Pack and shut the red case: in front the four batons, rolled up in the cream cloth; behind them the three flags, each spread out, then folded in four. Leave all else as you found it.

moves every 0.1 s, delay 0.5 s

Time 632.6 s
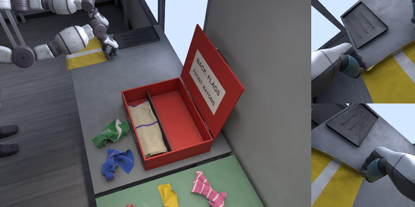C551 R419806598467594488588535532000t519557649i528568655m506567653e318751534 L398805657468594489411466468000t516446651i531440654m504436656e278743655

R501499500501501497500t501485504i500507500m500507501 L501500500501500497500t506513502i500486501m500494497
R501500500501501497500t502483504i500507500m500507501 L501500500501500497500t506515503i499483501m501491499
R501501500502500497500m500504501 L502500500501500496500t503511502i500491499m501494500
R504500501502500495500t500497501i500502501 L504500501502500495500t500504501i500498500m501497501
R506500503502500494500 L506501502502500494500t499500500i500502500
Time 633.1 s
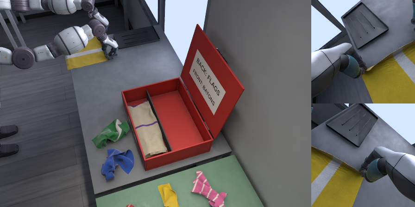C551 R419806598470595489589532532000t520557649i530568654m506568653e317753532 L398805658470595489411468468000t516445651i530439654m504434656e276744656

R507500503502500493500i500499500 L507501502502500493500t500499500i500502500e494503508
R507500503503500493500 L507501503502500493500t500499500e493504509
R507501502503500493500 L507500503503500493500t500499500
R507501503503500493500 L507501503503500493500
R508501502502500493500 L508500502503500492500
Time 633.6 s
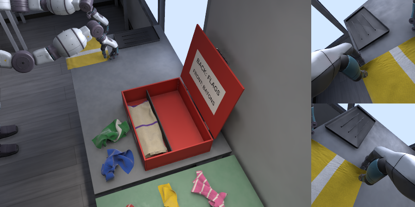C551 R421806598477597492591525532015t521540653i530576655m506575654e316757529 L400805658476597492409475467016t522460654i530423655m506425655e274747659

R506498502503500493500t500499500i500501500m500501500 L506499502502500492500t500501500i500499500m500499500
R499487500503500492500t500496500i500505500m500505500 L499488500503500492500t500505500i500495500m500495500
R491475497503500490500t500495500i500505500e493519473 L491475498503500491500i500495500
R481470493503500490500 L481470494503500490500t500504500m500496500
R474472490504500490500 L474473492503500490500
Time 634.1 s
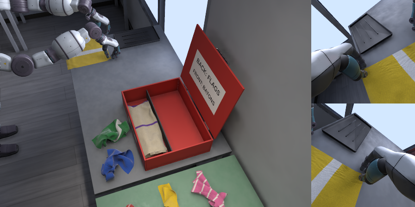C551 R425806600488599496594513533014t521541654i530575655m506575654e315762527 L404805660488599496407488467013t521459653i530425655m506425655e271749663

R469478489504500491500 L470479489503500490500
R468482488504500491500 L469482489503500491500
R467485488503500491500 L467486488503500491500e467512525
R465488487503500491500 L465487488503500491500
R463490487503500491500 L464491487503500491500
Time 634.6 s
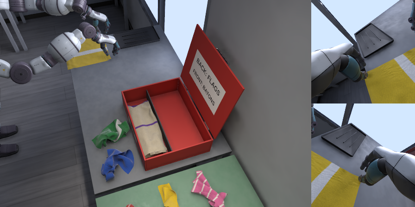C551 R422797599504600501594496533023t521536654i530580655m506580654e310772514 L401796659504600501406504466023t521464653i530420655m506420655e260755674

R463493487503500491500 L464493488503500491500
R463496487503500491500 L464496488503500491500
R463499487503500491500e473521470 L463498488504500491500e467512514
R463501486503500491500 L463500487504500491500e467512513
R465502487503500492500 L466501488503500491500e469512510
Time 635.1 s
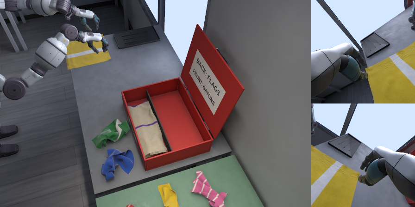C551 R407788593521597507592478532024t521536654i530580655m506580654e300786498 L385788653521597507408522467024t521464653i530420655m506420655e243762686

R477503492502500495500 L478503492
L491502497501500498500
R501502500
L502503500500500501500
hold
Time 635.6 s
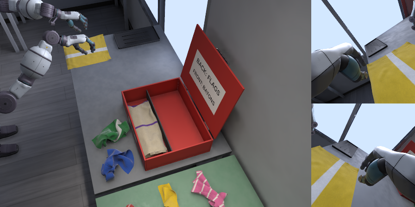C551 R389786587537592513587461531024t521536654i530580655m506580654e286797483 L368785647537592513413540469024t521464653i530420655m506420655e226769693

hold
R486500495502500496500t500499500i500501500m500501500 L486501496501500496500t500501500i500499500m500499500
R473501491503500491500 L473502492503500492500
R463503488504500489500m500501500 L464504489504500489500
R463501488504500489500 L464502489504500488500e466513505
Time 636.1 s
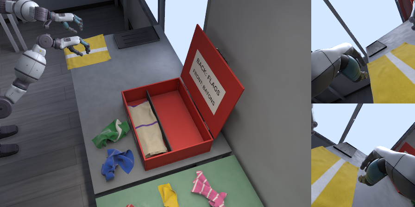C551 R385787586540591514586458530024t521536654i530580655m506580654e284798482 L364786645540590514415543470024t521464653i530420655m506420655e224769693

R464505488504500489500 L465506488504500489500e466513504
R466507488503500489500 L467508489504500489500e467513502
R466509488503500489500 L467510489504500489500e466515499
R467510488504500489500 L466510490504500489500e466515497
R467513489504500489500e448513483 L467513489505500489500e466515495
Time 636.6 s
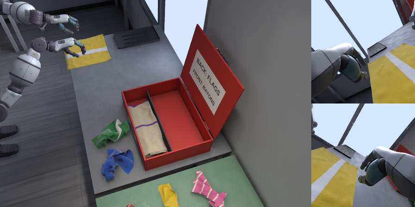C551 R375787582550585518580447528026t521535654i530581655m506581654e271805474 L354786642550585517420553471025t521465653i530419655m506419655e212775694

R468516489504500489500e445513487 L468516489505500489500e467515494
R471520490504500489500e440513492 L471520490504500489500e468515492
R474525491504501489500e436514500 L473524491504499489500e470515491
R481529493504501488500e436514510 L480528494504499489500
R488533497504500488500 L487532496504500489500
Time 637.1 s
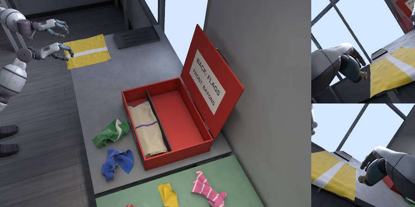C551 R359790577564573523569432524026t521535654i530581655m506581655e248812464 L338789637565573522432569476025t521465653i530419655m506419655e196782694

R498534499503500490500 L497533498504500490500
R505532502503500491500e455512541 L504530501503500491500
R509526503502500493500e474508534 L509523503502500493500
R510516504e493505521 L511514504
R512505504e509502508 L512506504501500499500
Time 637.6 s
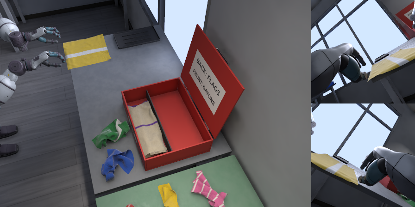C551 R347800572577557527554418519026t521535654i530581655m506581655e219819465 L326800633577557527446582481025t521465653i530419655m506419655e182789690

R513501504e517500500 L513502505
R511502504e517499497 L511501504
Re510500497
R502500501
hold
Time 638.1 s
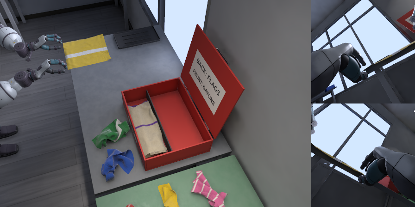C551 R350812574583547530544412516026t521535654i530581655m506581655e208822478 L329810634583547529456588484026t521465653i530419655m506419655e182793685

hold
R502500500 L503500501
R504500501 L506500502
R506499502 L507499503
R506498502 L506498503
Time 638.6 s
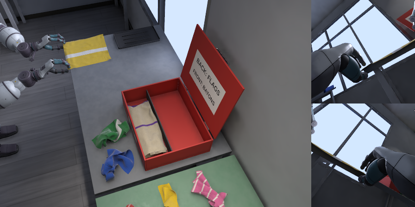C551 R353812575583547529544412516026t521535654i530581655m506581655e213822477 L332811635583547529456588485026t521465653i530419655m506419655e184793685

R504495501 L504495502
R501493500 L501493501
R500491500 L500491500
R500491500t500501500i500499500m500499500 L500491500t500499500i500501500m500501500e502496504
R501491500 L500492500e503496504
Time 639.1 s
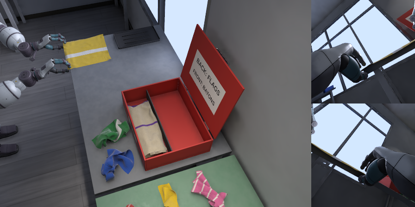C551 R355812575583547529544412516026t521535654i530581655m506581655e214822477 L334811636583547529456588485026t521465653i530419655m506419655e185793685

R501493500t500502500m500498500 L501493501t500498500i500502500m500502500
R501493500i500499500 L501493501i500501500
R501493500t500502500i500499500m500498500 L501493501t500498500i500502500m500502500
R503493501t501504499i500499500m500499500 L503493501t500497499i500502499
R505493502t501508498i500496499m500498499 L505493501t501493498i500505499m500503499
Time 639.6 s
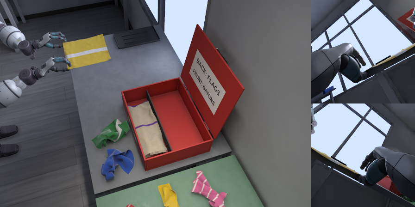C551 R355808576583547529544412516025t521535654i530580655m506581655e217822476 L335807636583547529456588485025t521465653i530420655m506419655e186792686

R507496503t500502500i500497500m500498500 L507495502t500499500i500501500m500501500
R506499502t500503499i500498499 L506500502t501494499i500504499m500503499
R504501501t501509497i499495498m500497499 Lt501488497i500507498m500504499
Rt500499500i499500500m500499500 Lt500502501i500499501m500501500
Rt499495501i500501501
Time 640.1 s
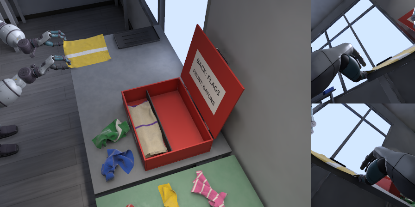C551 R356805576583547529544412516019t521539653i530579654m506579654e220822475 L336803637583547529456588485018t521461653i530423654m506422655e187791687

Rt499494502i500504502 L500500500t499508502m500498501
Rt500497501i500501501 Li500499500
hold
hold
R502498501499501506500 L502499501498500506500
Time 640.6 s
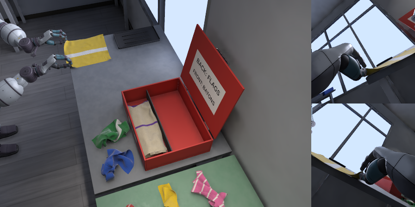C551 R359804577583547529544412516010t522545652i529575653m506576654e222822476 L338803637583547529456588485009t522455652i530426654m506425654e188792686

R504497502496500513500 L504498502495500513500e508490508
R505497502494500517500m500501500 L505497502494500517500e512486511
R504500501493499518500t500499500i500501500 L505499502494500518500t500501500i500499500m500499500e514485511
R504500502494500518500 L504499501494500517500e515486510
R504498502494500517500 L504498502494500517500
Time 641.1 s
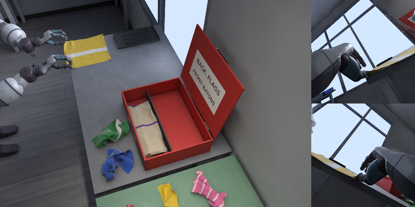C551 R359804577582549529547413516016t522540653i529576655m506576654e223821475 L338803637582549529454587484016t521460653i530424655m506424655e188791687

R504500503494500517500 L504499502494500517500
R505499502494499517500t500499500m500501500 L505499502493500518500t500501500i500499500
R505499502494499518500 L505500501493500518500
R505500501494500518500i500501500e537485505 L505500501494500517500m500499500e523484507
R505501501494500518500 L504501501494500517500
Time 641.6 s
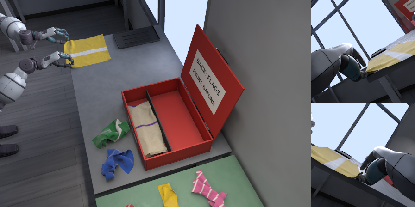C551 R360804577564573522569432524018t521539653i529577655m506577654e247813464 L339803638564573523431568476017t521461653i530423655m506423655e195784692

R505500502494500517500 L504501502494500517500
R505500502494500517500 L505501502493500518500
R504501502494500516500t500502500i500498500m500498500 L504501502494500516500t500499500i500501500m500502500
R502501500496500511500t500503499i500497499m500499499 L502500501496500511500t500497499i500502499m500502499
R499501500t500501500i500498500m500499500 L499501499t500499500i500501500m500502500
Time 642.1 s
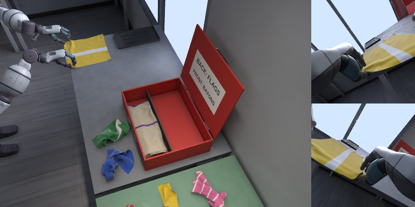C551 R362805577540591514586458530019t521538653i529578655m506578654e264806466 L341804638540590514415543470019t521461653i530422655m506422655e205777695

R497500499t500501500i500499500 L497499499
R497500499t501508498i500495498m500497499 Lt501493498i500504499m500502499
R498500499t500500501i500499500m500499500 L497500499t500500501i500501500m500501500
R498501499t500501501i500497501m500496501 L498501499t500498500i500503500m500504500e499497502
R498501499t499501501m500497501 L498501499t499499501i500502501
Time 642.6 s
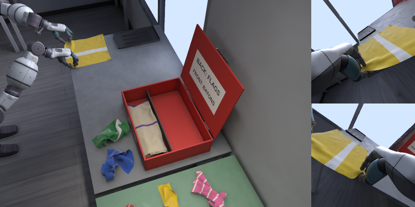C551 R362806578520598507592479532016t522540653i529576654m506577654e274802472 L341805639520598507408521467016t521460653i530424654m506424654e213774695

R497500499t500505500i500495500m500495500 L498500499t500496500i500504500m500505500
R497500499t500505500i500493500m500494500 L497501499t500496500i500504500m500505500
R498500499t500505500i500494500m500495500 L497501499t500496500i500505500m500505500
Rt500505500i500493500m500495500 Lt500496500i500504500m500505500
R499500500t500505500i500493499m500494500 Lt500496500i500505500m500505500
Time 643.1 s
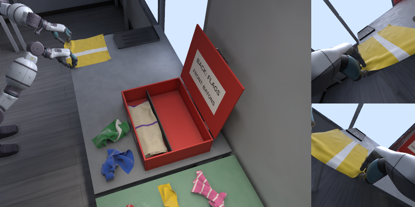C551 R361806577520598507592479532010t522543653i529572655m506573655e273802471 L340805638520598507408521467010t521457653i530427654m506427654e213773695

Rt500506500m500494500 Lt500496500i500505500m500505500
Rt500507498m500498499 Lt500496500i500505500m500505500
Rt501518494i500487495m501495497 Lt500495500i500506499
Rt503529488i499480491m501492495 Lt500493500
Rt504535485i498476489m501490495 Lt501487496i499510497m501504498
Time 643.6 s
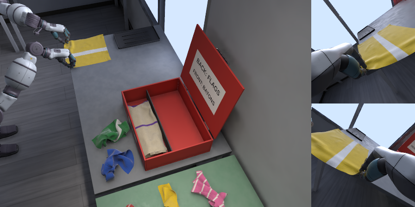C551 R360806577520598507592479532000t522548654i530565656m506566655e273803471 L339806638520598507408521467000t522452653i530433655m506435655e212773696

Lt503475490i499518493m501508496
Rt505532486 Lt504466484i498525489m501511494
hold
hold
hold
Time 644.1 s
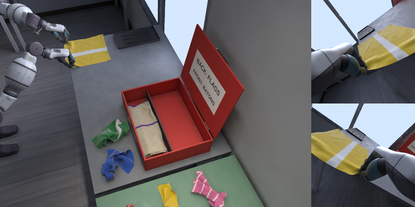C551 R360806577520598507592479532000t520551653i530564655m506560653e273803471 L339806638520598507408521467000t521450655i530435656m506439655e212773696

hold
R502497501500500501500 L501496500
R503493502 L502492500500500501500
R504488502499500502500 L504488501499500502500
R505487502499500502500 L505488501499500503500
R507485502499500503500 L507485502499500503500
R509485503499500503500 L508484502499500503500
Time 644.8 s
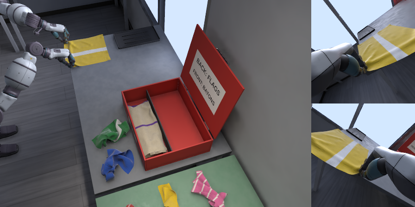C551 R360806577520598507592479532000t520553653i531564655m506560653e273803471 L339806638520598507408521467000t520449654i531438655m505440654e212773696

R512483504499500504500 L511482504499500503500
R514482506499500504500e523488513 L514482505499500504500e518488501
R518481507499500504500 L519481507498500504500
R522482507498500504500 L522482508498500505500
R525482508498500505500 L525482509498500505500
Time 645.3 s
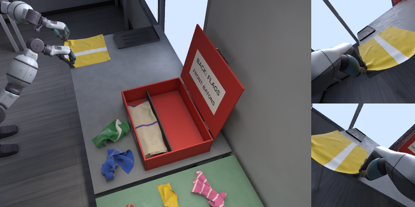C551 R362800578516599506593483533000t520553653i531564655m506560653e279800475 L341799638516599506407517467000t520449654i531438655m505440654e217770696

R526482509498500505500 L526482509498500505500
R527485510498500505500 L527485510498500505500
R528487511499500504500 L528487510499500504500
R529491511499500505500 L529491510499500504500e525486491
R530494510498500505500 L529494510498500505500
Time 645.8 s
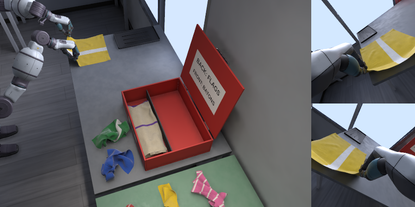C551 R370791581509600503594490533000t520553653i531564655m506560653e291793484 L349790641509600503406510467000t520449654i531438655m505440654e228765694

R530498510498500504500 L530498510498500505500
R530503510498500504500 L530503510498500505500
R530507511499500504500 L530507510499500504500
R529510511499500504500 L529510511499500504500
R527514510498500504500 L527513510499500504500
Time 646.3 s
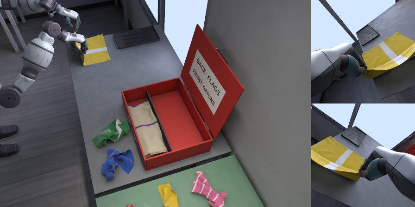C551 R384785586500600500594500533000t520553653i531564655m506560653e301784495 L363784646500600500406500467000t520449654i531438655m505440654e240758690

R525515509498500504500 L525515509499500504500
R523516508499500504500 L522516508499500504500
R521516507499500503500 L520517507499500503500e517494486
R519516506499500503500 L519515506499500503500e516494486
R516515506499500502500 L516514506499500503500e515494487
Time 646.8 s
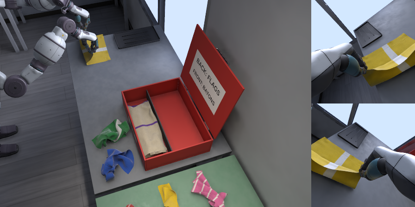C551 R398788591491600497594509533000t520553653i531564655m506560653e308775507 L377787651491600497406491467000t520449654i531438655m505440654e252755682

R514513505499500502500 L513513504499500502500
R511511503499501502500 L511511504499500502500
R509508503 L509508503
R507507503500500501500 L507507502500500501500
hold
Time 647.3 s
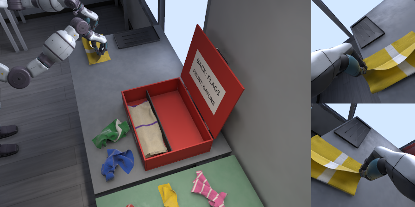C551 R409796594483598494593518533000t520553653i531564655m506560653e312769516 L388794655484599494407483467000t520449654i531438655m505440654e261752674

hold
L500500501
hold
R500500500
hold
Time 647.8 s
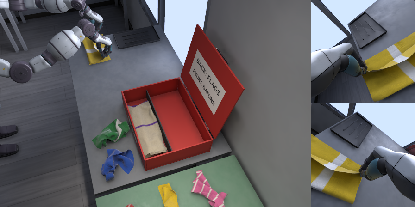C551 R414800596480598493592521533000t520553653i531564655m506560653e314765520 L392799656481598493408479468000t520449654i531438655m505440654e266751669

hold
hold
hold
hold
R503502500499500501500 L502502501499500502500
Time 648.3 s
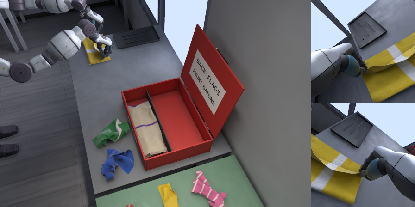C551 R414800596480598493592521533000t520553653i531564655m506560653e314765520 L393799656481598493408480468000t520449654i531438655m505440654e265751669

R506504501498500503500 L505504503499500503500
R508505502498500504500 L508505504499500504500
R508506502499500504500 L508505504499500504500
R507506501499500503500 L507504503498500504500
R507504501499500503500 L506504503499500503500
R507504502498500503500 L507505503499500503500
R508504502498500504500 L507505504499500504500
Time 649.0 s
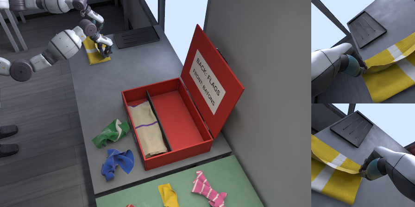C551 R415801596478597492592524532000t520553653i531564655m506560653e315762523 L394800657478597492408477468000t520449654i531438655m505440654e268749667

R508505501499500504500 L507505504499500504500
R507505501499500503500 L506505503499500504500
L504503502
hold
hold
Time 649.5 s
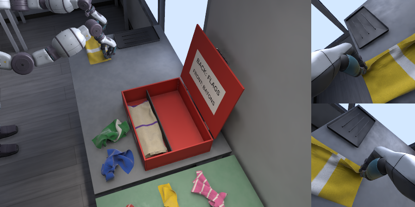C551 R418804597472595490590530532000t520553653i531564655m506560653e317754530 L397803659472595490410470468000t520449654i531438655m505440654e275744659

R500500500500500500500
hold
hold
hold
hold
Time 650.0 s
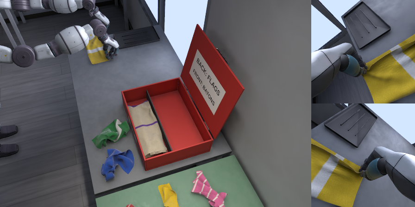C551 R420805597468594489589534531000t520553653i531564655m506560653e319750534 L399804660468594488411466469000t520449654i531438655m505440654e279741654

R500500500500500499500t505528487i498478490m500494496 L500500500501500499500t505469487i498520491m502508495
R501500501501500498500t503516493i499491496m500501498 L500500500501500498500t504482492i499510495m502500497
R502500501501500497500t502497499i500503499m500509501 L501500500501500497500t502501498i500494500m501490500
R502500500501500497500t502488501i500509500m500513502 L501500500501500496500t502511500i500489501m500487501
R501501500501500497500t502486501i499511499m500510501 L501500500501500496500t502513501i499485501m500487501
R502500500501500496500t502488501i499509499m500506501 L501501501501500497500i499491499m500493500
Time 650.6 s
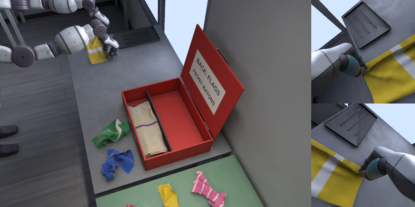C551 R420805597468594489589534531000t520553653i531564655m506560653e318750534 L399804660468594489411466469000t520449654i531438655m505440654e278741655

R504500502502500495500t500496500i500503500 L503500502501500496500t500503500i500498499m500498500
R506500502502500494500t500501500 L506500501502500494500
R507501503503500493500m500501500 L507501503503500493500t500499500
R507500503503500493500i500499500 L508501503503500493500
R507501502503500493500 L508501503502500493500
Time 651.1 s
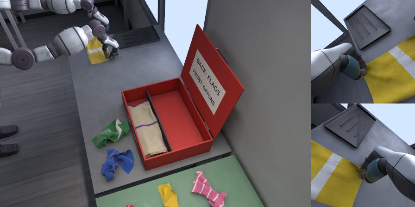C551 R421806597473596490590529532011t521542653i530574654m506573654e318753531 L399804660473596491409472468012t521458653i530425656m506425654e275744658

R508501502502500493500 L508500502502500492500
R508501503502500493500 L508501503502500492500
R507497503503500493500t500498500i500501500m500502500 L507500503502501493500t500502500i500498500m500498500
R500488497503500493500t500495500i500505500m500505500 L503493503500506492500t500505500i500495500m500495500
R493477491503500493500t500495500m500505500e496517472 L498486503497511491500t500508500i500492500m500492500e483505523
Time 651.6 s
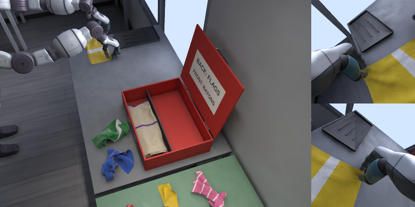C551 R425806599483598494593518533013t522541653i530575655m506575655e316758528 L403805662483598495407482467014t521459653i530425655m506425655e273747661

R485473486503500493500t500496500 L492482505496514491500
R480474483502500493500 L489482506495515491500
R476480480502500493500 L486485506495515491500
R476483478503500494500 L486487507495515491500
R474486477503500494500 L484489506495516492500
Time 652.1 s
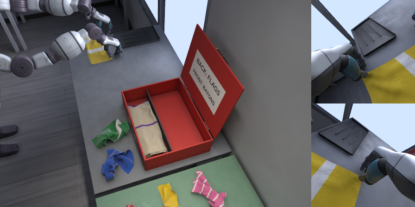C551 R428803599495600498594505533019t521538653i530578655m506578654e314764521 L407803663496600497404496472020t521462653i530422655m506421654e268751667

R473487477502500494500 L483489507495516492500
R472489478502500494500 L482491507494515492500
R472490477502500494500e483517465 L481492507494515491500
R472493477502500494500e482516464 L481493507495516491500
R472494477502500494500 L481493506495516491500
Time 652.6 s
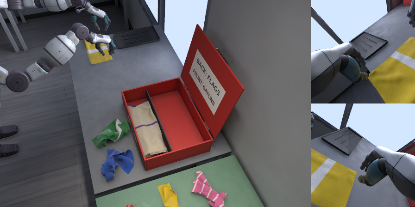C551 R418792590508600503594491533024t521536653i530580655m506580655e308776503 L401795665510599490401510497030t521467653i530417655m506417655e256755678

R471496477503500495500 L481495505495515492500
R471497477503500494500 L480496505495515492500
R471498477502500494500 L480497505495516492500
R470499478502500494500 L480498505495516491500
R471500477502500494500 L480499504495515491500
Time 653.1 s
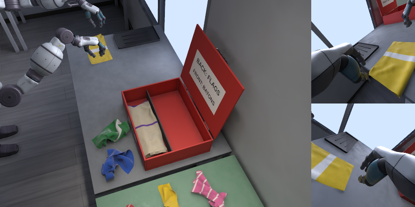C551 R404786579521598507592478533024t521536653i530580655m506580655e299785485 L393791668520596479406525522030t521467653i530417655m506416655e245760685

R470503478502500494500e471510466 L479500503495515492500
R470503478502500494500e470508466 L480501503495516492500
R472504480502500494500e470508469 L480502502495516492500
R482504487 L480504501495516492500
L480504501495516492500
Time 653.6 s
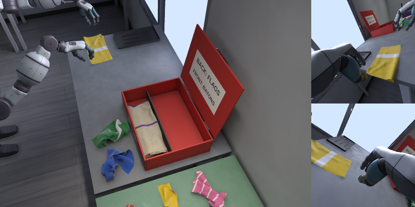C551 R390785568531594511589467532024t521536653i530580655m506580655e285793469 L383788670527590466419541542030t521467653i530417655m506416655e239766686

R500500500500500500500 L481505501495516492500
L482507501495516492500
L482508499495516492500
L482507498496516492500
L482509497496516492500
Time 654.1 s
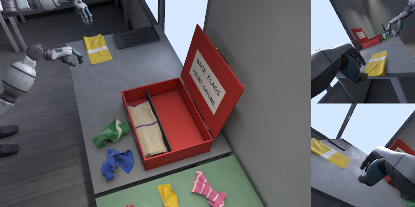C551 R378786559540590514585457530024t521536653i530580655m506580655e274796457 L373788670530582452440555558030t521467653i530417655m506416655e238769684

L484509497496515493500
L490507497497510496500
hold
L499500499
hold
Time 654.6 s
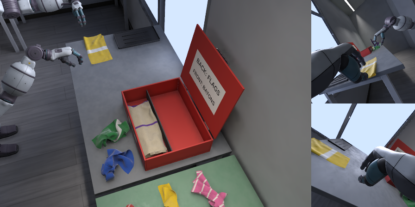C551 R378786559540591514585458530024t521536653i530580655m506580655e274796457 L364792670527574439465567566030t521467653i530417655m506416655e242769681

L500500500500500500500
B504502500
B516506500
B531512500
B543517500
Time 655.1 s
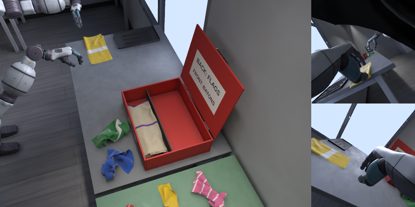C551 R378786559540591514585458530024t521536653i530580655m506580655e274796457 L360794669524571433477571567030t521467653i530417655m506416655e245768679

B547519500
B542517500
B528511500
hold
hold
